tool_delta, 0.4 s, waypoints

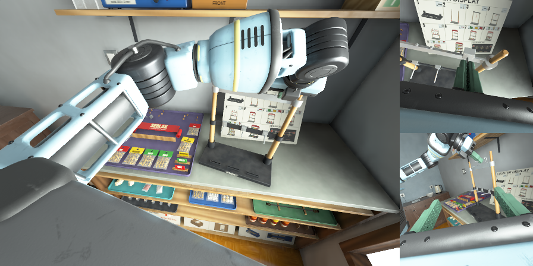R 459 291 95, -70 -18 69, 70 1 71, 101. L 257 207 408, 27 71 66, 93 0 -38, 3. Base. Head 21 42. Camera 585, 0 67 74, 100 0 0

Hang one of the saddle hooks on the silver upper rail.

R500500500 L495499508500501499497 B500500500
